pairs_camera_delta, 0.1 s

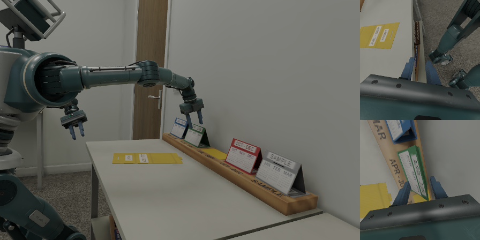R 80 20 1237, 24 92 32, 86 -35 36, 50. L -480 72 1154, 40 79 -47, -91 38 -15, 30. Base. Camera 340, 7 -99 -15

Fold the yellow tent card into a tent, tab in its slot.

R: position x=-20 y=-27 z=-16 rotation rx=-0.9 ry=-0.7 rz=+0.9 | L: position x=+0 y=+0 z=+0 | base forward=+0 left=+0 turn_left=+0.0
